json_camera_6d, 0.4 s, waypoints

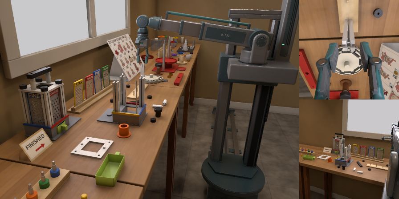R -42 -237 1495, -2 93 37, -97 -11 23, 37. Base. Camera 508, 2 -93 -37
{"arm": {"position": [-0.042, -0.237, 1.495], "rotation": [-0.249, 0.352, -0.902, -0.968, -0.109, 0.225], "gripper": 0.037}, "base": [0.000, 0.000, 0.000]}

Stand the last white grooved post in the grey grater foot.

{"arm": {"position": [-0.043, -0.205, 1.508], "rotation": [-0.250, 0.352, -0.902, -0.968, -0.108, 0.225], "gripper": 0.037}, "base": [0.000, 0.000, 0.000]}
